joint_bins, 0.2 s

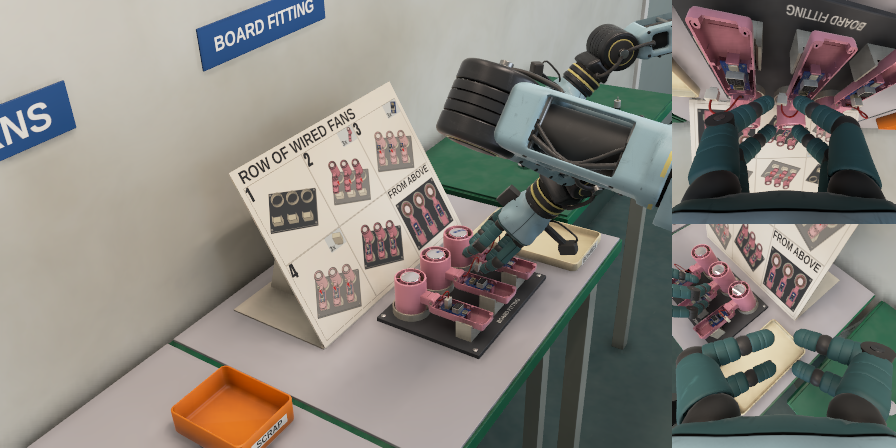R joints 109 94 -121 132 -97 37 -93, 452 -248 167, 54 45 -71, 65 -76 1, 16, tips 19 -16 109, 19 16 109, -19 16 109, -19 -16 109. L joints 102 -1 -123 111 -126 77 -142, 433 -22 81, 64 7 -77, -9 100 2, 18, tips 19 17 131, 19 -18 131, -19 -17 131, -19 17 131. Torso joints 694. Base. Camera 62 960 752, 47 -72 -50, -86 -51 -8

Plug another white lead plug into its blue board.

128 128 128 128 128 128 128 35 128 128 128 128 128 128 128 128 128 128 128 128 126 127 125 120 126 122 123 41 128 128 128 128 128 128 128 128 128 128 128 128 128 128 128 128
